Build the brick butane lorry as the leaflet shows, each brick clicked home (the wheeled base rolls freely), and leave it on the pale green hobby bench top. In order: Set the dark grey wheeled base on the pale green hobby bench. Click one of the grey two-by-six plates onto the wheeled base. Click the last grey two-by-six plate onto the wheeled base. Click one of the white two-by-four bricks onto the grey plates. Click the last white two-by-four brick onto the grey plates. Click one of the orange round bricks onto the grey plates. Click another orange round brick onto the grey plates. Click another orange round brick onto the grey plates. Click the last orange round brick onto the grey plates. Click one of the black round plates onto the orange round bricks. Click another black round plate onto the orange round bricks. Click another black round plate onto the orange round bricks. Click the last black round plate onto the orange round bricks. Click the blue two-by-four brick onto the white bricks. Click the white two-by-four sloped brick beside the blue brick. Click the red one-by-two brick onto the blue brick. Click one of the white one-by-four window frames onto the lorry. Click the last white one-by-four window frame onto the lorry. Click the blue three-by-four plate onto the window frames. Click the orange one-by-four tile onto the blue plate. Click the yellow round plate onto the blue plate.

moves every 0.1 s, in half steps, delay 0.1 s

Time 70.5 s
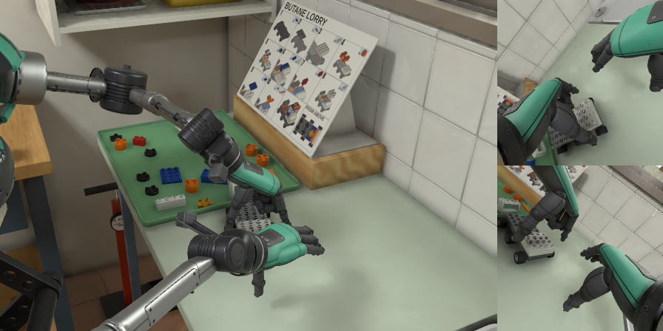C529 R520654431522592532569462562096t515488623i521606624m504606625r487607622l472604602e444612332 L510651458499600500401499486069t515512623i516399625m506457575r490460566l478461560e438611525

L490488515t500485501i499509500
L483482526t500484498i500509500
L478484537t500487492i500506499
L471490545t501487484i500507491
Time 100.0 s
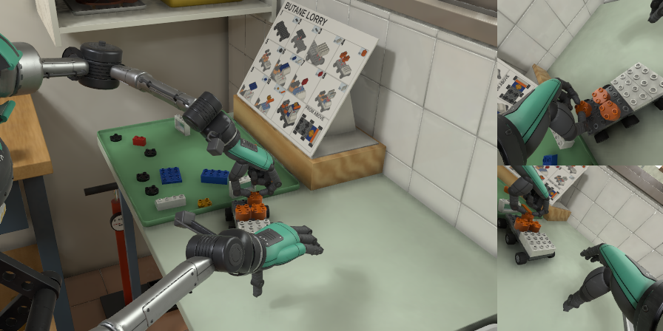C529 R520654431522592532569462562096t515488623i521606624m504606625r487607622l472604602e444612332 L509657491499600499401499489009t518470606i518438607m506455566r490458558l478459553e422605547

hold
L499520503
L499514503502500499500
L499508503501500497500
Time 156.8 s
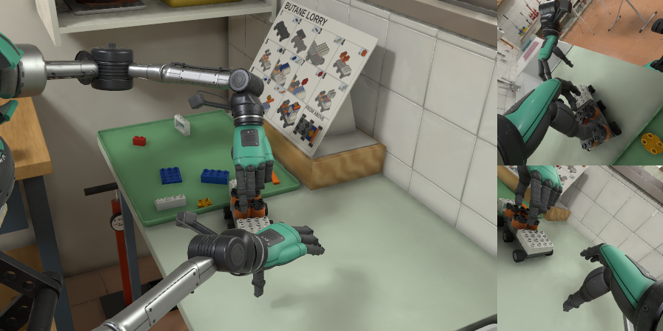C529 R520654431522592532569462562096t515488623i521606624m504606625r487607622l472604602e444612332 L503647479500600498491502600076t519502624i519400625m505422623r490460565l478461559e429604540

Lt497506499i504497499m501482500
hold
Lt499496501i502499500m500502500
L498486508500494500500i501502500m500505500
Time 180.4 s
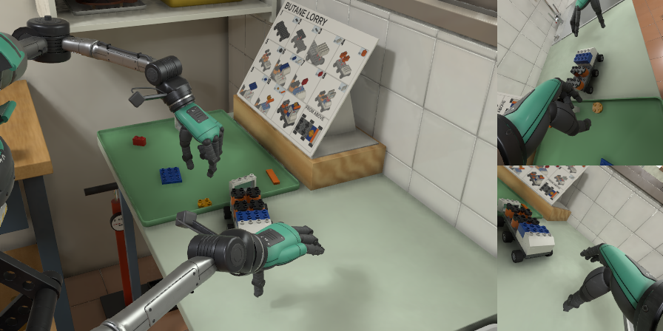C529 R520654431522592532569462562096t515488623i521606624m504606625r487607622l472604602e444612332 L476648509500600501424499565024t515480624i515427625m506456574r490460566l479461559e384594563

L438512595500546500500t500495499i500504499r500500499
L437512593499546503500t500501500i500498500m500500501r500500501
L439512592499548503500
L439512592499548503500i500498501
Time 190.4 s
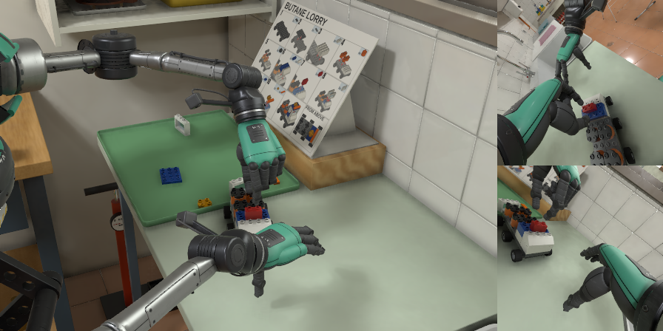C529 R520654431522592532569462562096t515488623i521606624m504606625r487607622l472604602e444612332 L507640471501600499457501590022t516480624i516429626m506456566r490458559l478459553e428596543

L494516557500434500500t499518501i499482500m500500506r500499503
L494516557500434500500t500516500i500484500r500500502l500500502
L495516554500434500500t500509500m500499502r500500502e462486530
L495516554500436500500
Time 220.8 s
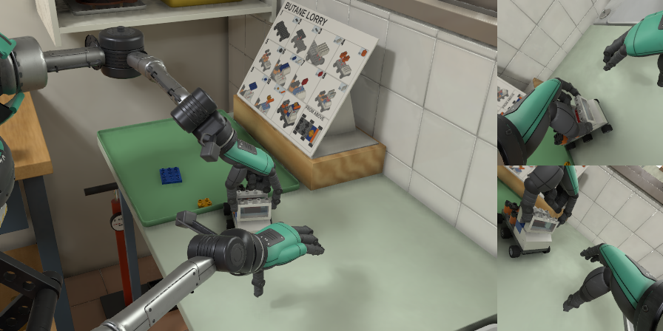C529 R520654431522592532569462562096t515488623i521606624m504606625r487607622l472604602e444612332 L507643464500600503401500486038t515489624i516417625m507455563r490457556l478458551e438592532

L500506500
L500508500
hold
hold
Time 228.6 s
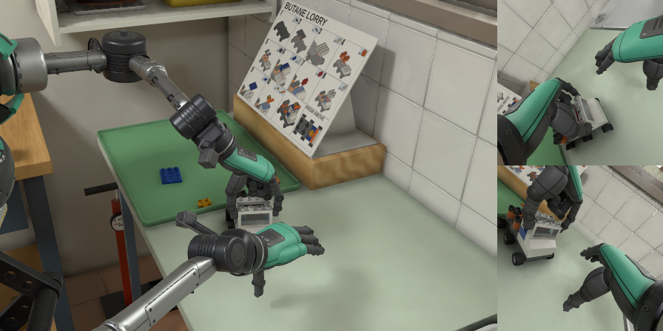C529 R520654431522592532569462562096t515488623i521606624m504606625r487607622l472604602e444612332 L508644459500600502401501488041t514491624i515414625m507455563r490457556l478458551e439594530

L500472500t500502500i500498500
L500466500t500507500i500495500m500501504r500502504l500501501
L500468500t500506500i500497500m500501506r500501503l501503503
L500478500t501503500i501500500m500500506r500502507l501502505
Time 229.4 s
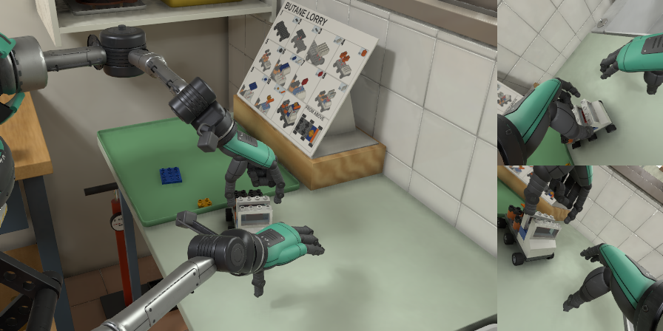C529 R520654431522592532569462562096t515488623i521606624m504606625r487607622l472604602e444612332 L508637459500600502401501488047t515496624i515411625m506457573r490459564l479461557e439591530

Lt500501500i500498500r500501501
Lt500507500i500492500r500501501l500500501
Lt500513500i500487499m500500501r500501501l500500501
Lt501514499i501486498r500500502l500500502
Lt501510498
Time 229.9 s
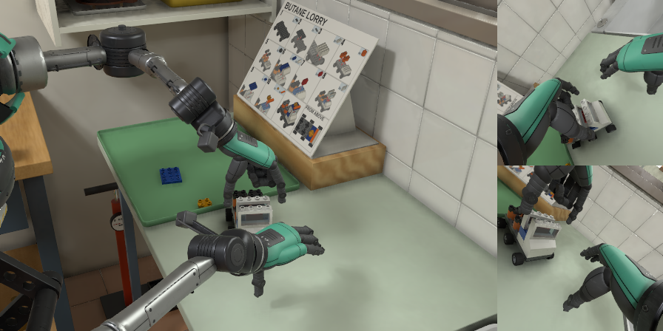C529 R520654431522592532569462562096t515488623i521606624m504606625r487607622l472604602e444612332 L508637459500600502401501488065t515508624i515398625m506457574r490460565l478461559e439591530

Li500496499r500500501
hold
hold
L489490516t500496501i500501500
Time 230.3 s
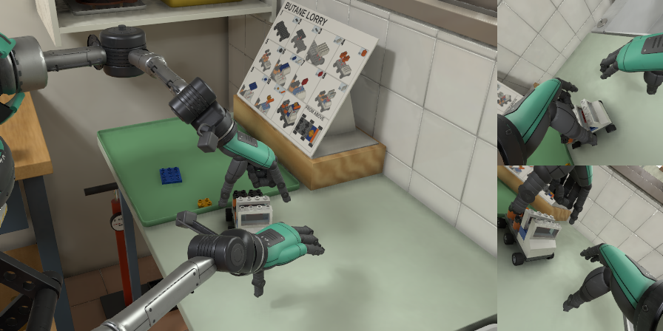C529 R520654431522592532569462562096t515488623i521606624m504606625r487607622l472604602e444612332 L508637459500600502401501488072t515512623i515394624m506457574r490460566l478461560e439591530

L477484535499498498500t500488502i500506502e477488535
L460496559t500485501i500511502e460492554
L448514577500496500500t500486496i500516499e443504569
L443528588t499489491i500512497e430512574
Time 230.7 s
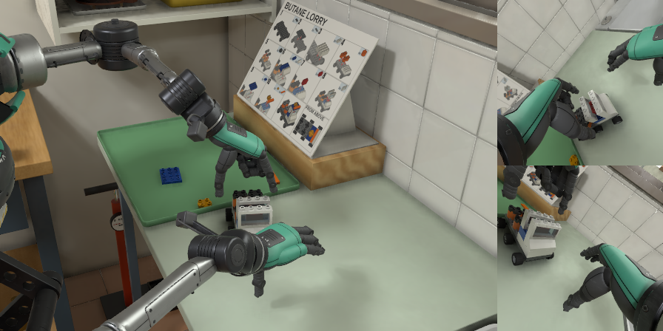C529 R520654431522592532569462562096t515488623i521606624m504606625r487607622l472604602e444612332 L500637470501600501401501487050t516497624i515407626m506457574r490460566l478461560e431590540

L441532589499496503500t500488483i500509490e422510572
L441534589499496503500t500492488i501510484
L441534589500496500500t500495492i500507488
L441532589500496500500t500498497i500503493
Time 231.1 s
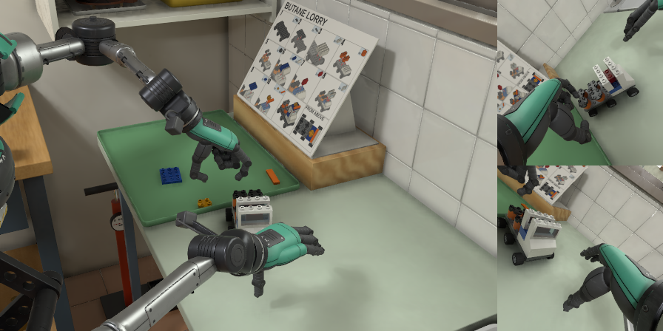C529 R520654431522592532569462562096t515488623i521606624m504606625r487607622l472604602e444612332 L488644488501600501401501484032t516485609i516421610m506457574r490460566l478461560e413593554

L439534590501496502500t500498499i500500501m500500499
L441534589499496503500t500495498i500503500m500500497r500500497l501500498
L441534589499496503500t500499500i500501499m499500500r499500500l501500500
L441532589500496500500t500497499i500504497m500500499r500500499l500500499
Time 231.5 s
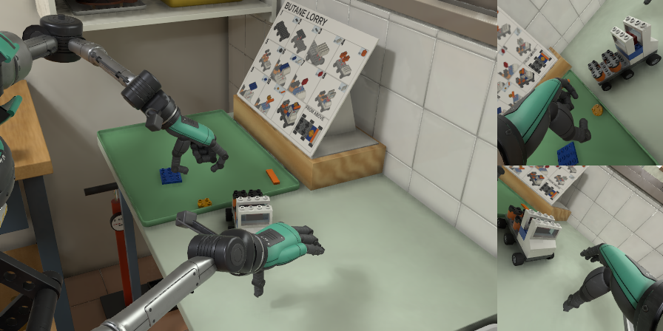C529 R520654431522592532569462562096t515488623i521606624m504606625r487607622l472604602e444612332 L475651507500600500402500481027t516482607i516423609m506457573r490460565l479461559e391593562

L440532587500496500500t500502500i500499498m500500502r500500502l500500501
L440536587501496502500i500499499r500500501
L442538583501496502500
L455538569500496500500
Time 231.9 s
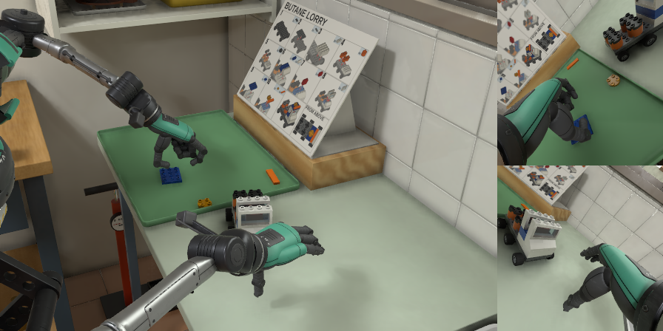C529 R520654431522592532569462562096t515488623i521606624m504606625r487607622l472604602e444612332 L463658525500600500402500478029t516483607i516422608m506457574r490460566l479461560e368590563

L469536549
L483536526
L493532509
L499520498
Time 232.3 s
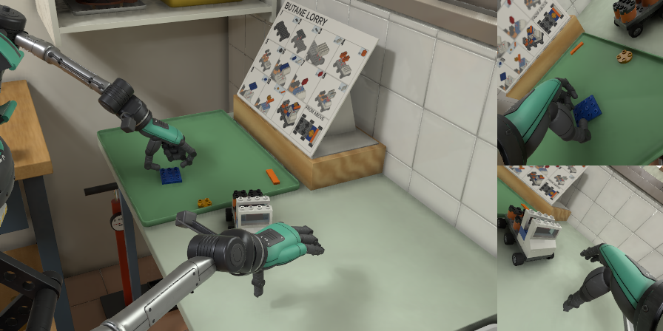C529 R520654431522592532569462562096t515488623i521606624m504606625r487607622l472604602e444612332 L459666531500600500403500477029t516484607i516422608m506457575r490460566l479461560e363589562

hold
L500500500
hold
Lt500498500i500503500
L500504500500498500500t501495500i501505500
L500508500
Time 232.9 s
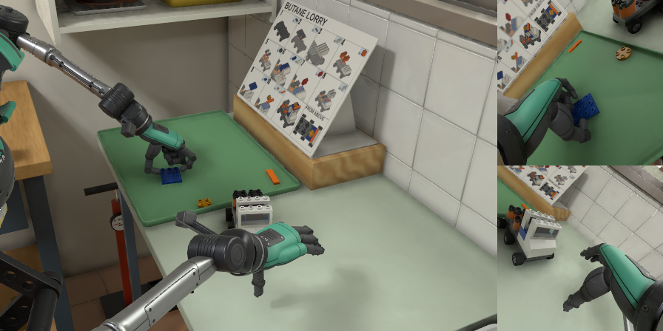C529 R520654431522592532569462562096t515488623i521606624m504606625r487607622l472604602e444612332 L459667531500600500403500477028t516483607i516424608m506457575r490460566l479461560e363589562

L500508500t501496500i501505500
Li500505500
Lt500498499i500505500
Lt499503500i500505500
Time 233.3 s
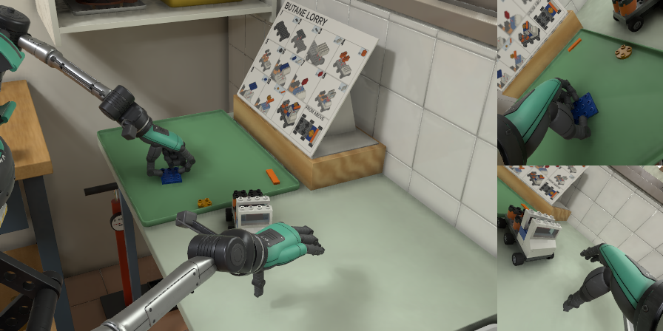C529 R520654431522592532569462562096t515488623i521606624m504606625r487607622l472604602e444612332 L459668531500600500403500476021t517478607i517429608m506457575r490460566l479461560e364590563

Lt499501499i500501499m500500499
Lt500497499i501503499m500500497r500500497l500500498
Li500501499l501500497
Lm500500497r500500497
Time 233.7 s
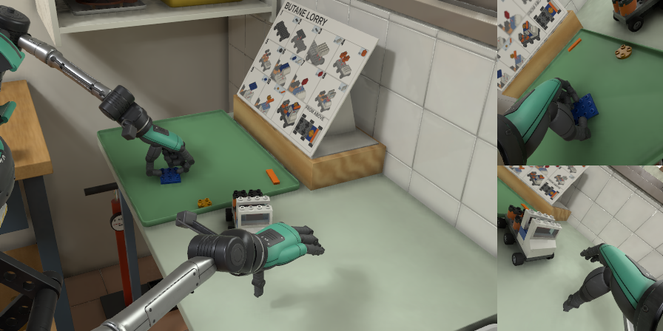C529 R520654431522592532569462562096t515488623i521606624m504606625r487607622l472604602e444612332 L459668531500600500403500476020t516479606i517431607m506457573r490460565l479461559e364590563

L500496500m500500497r500500497l501500497
L504480495500502500500i500503499m500500497l500499498
L509462488500508500500t500499499r500499498
L524456467500524500500
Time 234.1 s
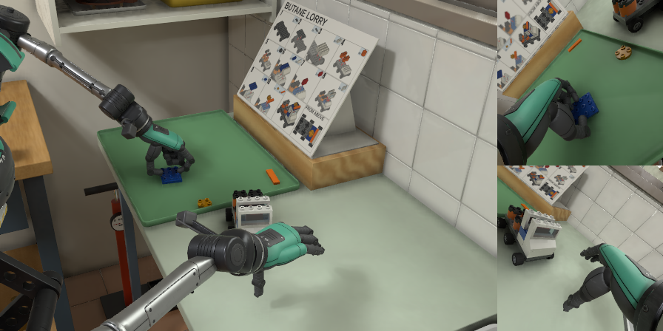C529 R520654431522592531569462562096t515488623i521606624m504606625r487607622l472604602e444612332 L459666530500600500403500477019t517478607i517430608m506457569r490460561l479460555e364589562

L541456443500540500500
L554460426500552500500
L560462420500558500500
L560464418500560500500
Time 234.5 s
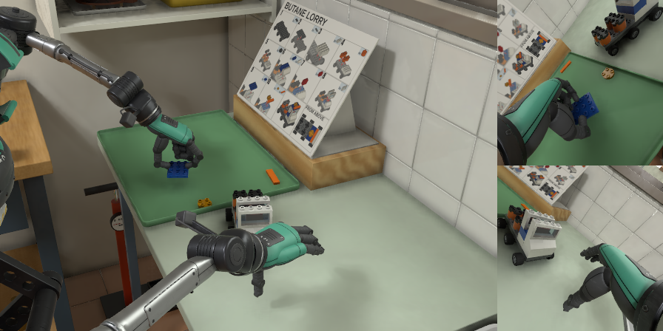C529 R520654431522592531569462562096t515488623i521606624m504606625r487607622l472604602e444612332 L466658520500600500400500502019t517478606i517430608m506457569r490459561l479460555e370591563

L560464418500560500500e587506497
L560464418499560498500e594496490
L560464418499560498500i500504499m500499499l500500499e596498482
L558466417500558500500t501498500i501505499m500499498r500499499e599504474
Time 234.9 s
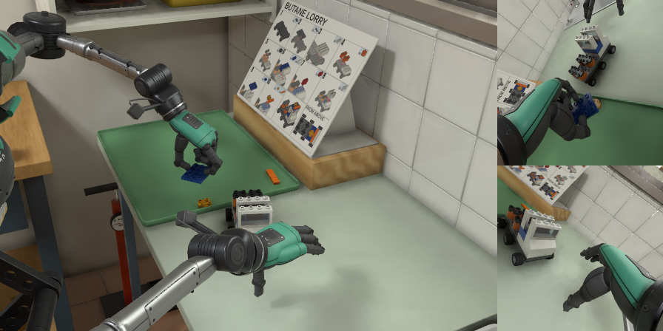C529 R520654431522592532569462562096t515488623i521606624m504606625r487607622l472604602e444612332 L479650503500600500410500544019t517478606i517430608m506457569r490459561l479460555e389592563

L558464417498558501500r500499498e601500466
L559468419498560501500t500497499i501505498m500500498l500499498
L560466418499560498500m500500498r500499498
L559464416499560498500
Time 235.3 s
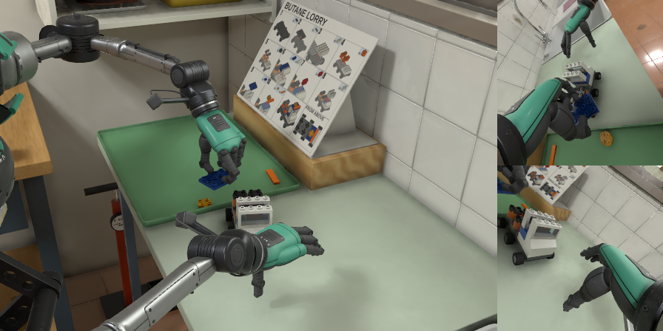C529 R520654431522592531569462562096t515488623i521606624m504606625r487607622l472604602e444612332 L493643484499600499441500581020t517478607i517431608m506456566r490458559l478459553e416593553

L556468418500558500500
L553474424500556500500
L546484433499548498500
L531504454499532498500e548502439
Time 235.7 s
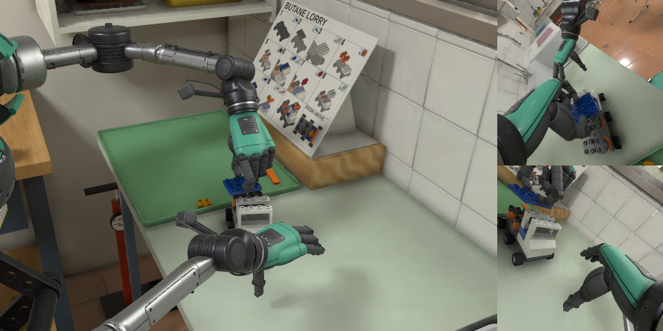C529 R520654431522592531569462562096t515488623i521606624m504606625r487607622l472604602e444612332 L505636468499600499479500598020t517478607i517431608m506456565r490457558l478459552e435594535

L516518476499516498500
L506520494500506500500
L500514500t499499499i500504499
Li500503499m500500501r500501501l501500501
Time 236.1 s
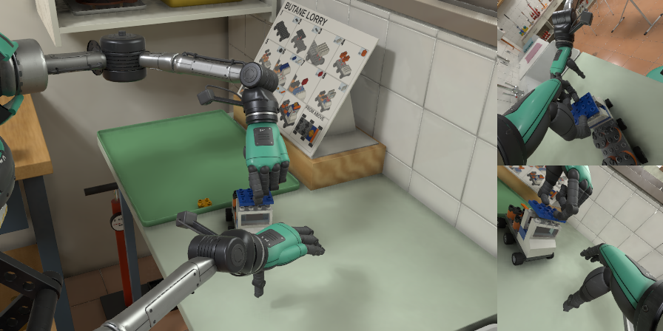C529 R520654431522592531569462562096t515488623i521606624m504606625r487607622l472604602e444612332 L508639463499600499491501600020t517478607i517431608m506456565r490457558l478459552e439595530

Lm500500502
Lt500499499r500501502l501501502
Lm500500502
hold
L499500503499502498500
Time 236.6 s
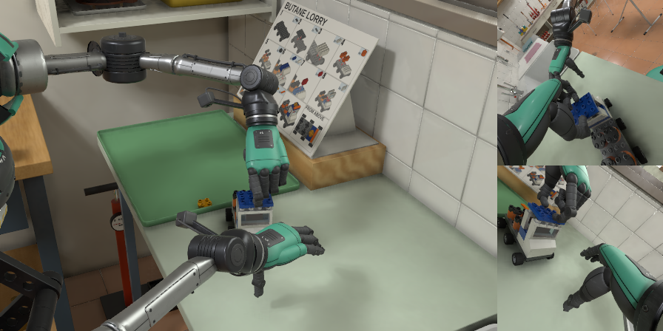C529 R520654431522592532569462562096t515488623i521606624m504606625r487607622l472604602e444612332 L508640463499600499490501600020t517478607i517431608m506456567r490459560l479460554e439595531

L499502503497504499500
L498504501
L497504499
L500504500
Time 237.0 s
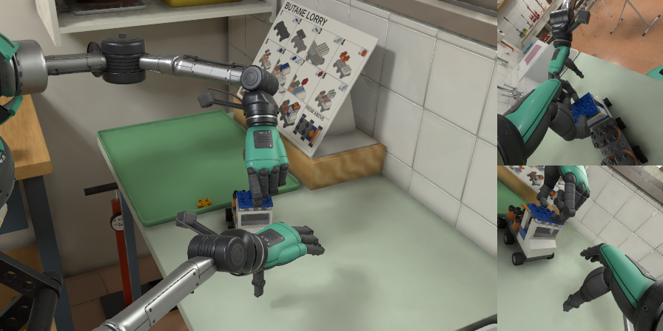C529 R520654431522592531569462562096t515488623i521606624m504606625r487607622l472604602e444612332 L508640463499600498492502600020t517478607i517431608m506456568r490459560l479460554e438596531

L500506500
hold
hold
L498512501i501504499
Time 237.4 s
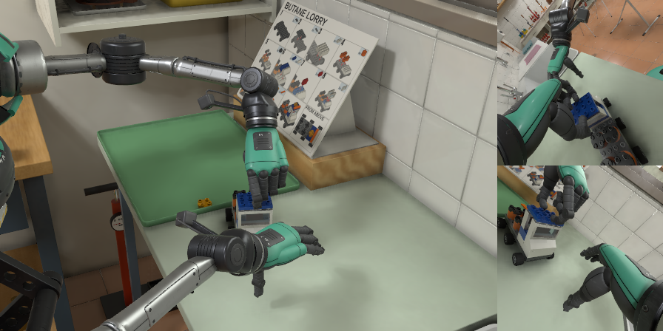C529 R520654431522592532569462562096t515488623i521606624m504606625r487607622l472604602e444612332 L508641463499600498492502600020t517478607i517430608m506456568r490459560l479460554e438596531

L498522501t500498499i501505498m500500499
L498528501m500500498r499499499l500499499
L498534501t500497500i501506499m500500497r499499498l500499498
L499532503504500502500m500500497r500499497
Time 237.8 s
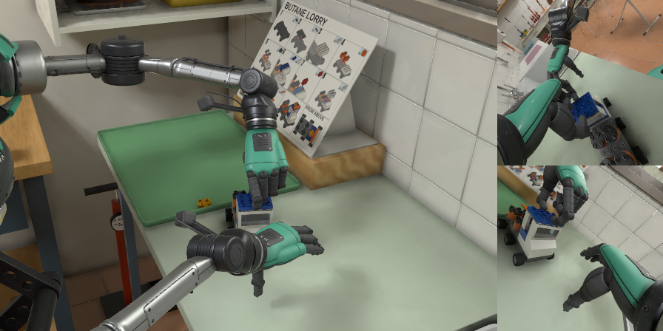C529 R520654431522592532569462562096t515488623i521606624m504606625r487607622l472604602e444612332 L508642463500600497492503600020t517478606i517430606m506456566r490458560l479459554e438597531

L499528503508500502500t500497500l500499498
L499528503511502503500m500499498r500499498
L499528503509502504500
L498528504507500503500
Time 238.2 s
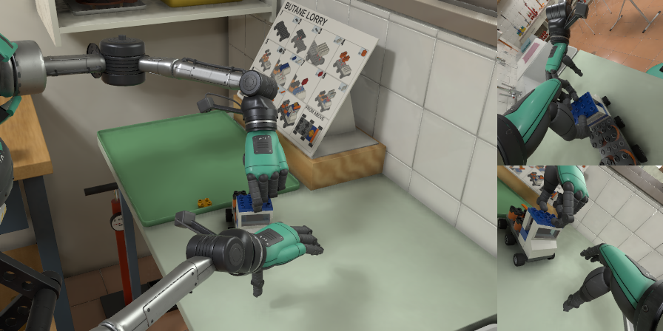C529 R520654431522592532569462562096t515488623i521606624m504606625r487607622l472604602e444612332 L508642463500600501492499600020t517478606i517430606m506455563r490457557l478458552e439596529

L498526504
L499518505500500500500
L499510505497502502500
L498504504494502501500
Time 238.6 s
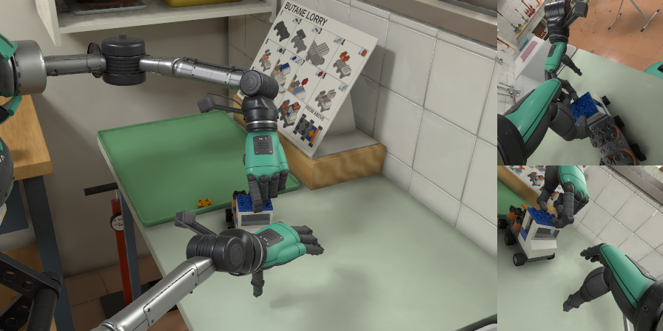C529 R520654431522592532569462562096t515488623i521606624m504606625r487607622l472604602e444612332 L508642463500600502492498600021t517478606i517430606m506455563r490457557l478458552e439596530

L498500501493500500500
L498500501
hold
hold
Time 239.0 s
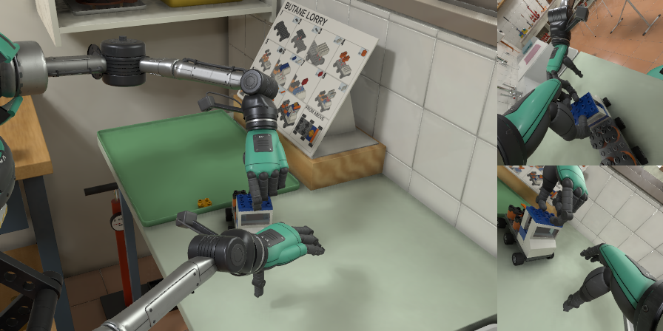C529 R520654431522592532569462562096t515488623i521606624m504606625r487607622l472604602e444612332 L508642463499600498492502600020t517478607i517430608m506455563r490457557l478458552e438597531

Lt500497499
hold
Lr500500499l500500499
Li501505498
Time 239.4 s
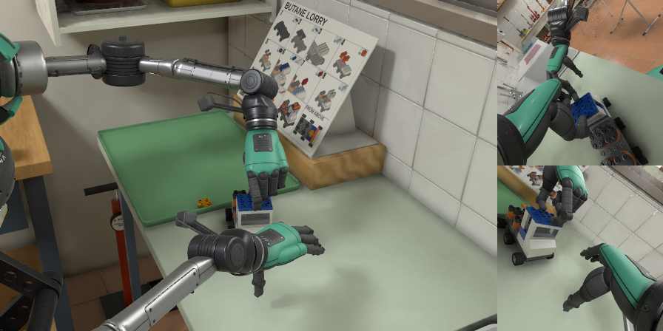C529 R520654431522592532569462562096t515488623i521606624m504606625r487607622l472604602e444612332 L508642463499600498492502600020t517478607i517430608m506455563r490457556l478458551e438597531

L498500501t500499500i500502500r500500499l501500500
L498498501499500498500t500501500i500499500r500500501l500500501
Lt500502500r500500501
L498492501t500503500i500497500
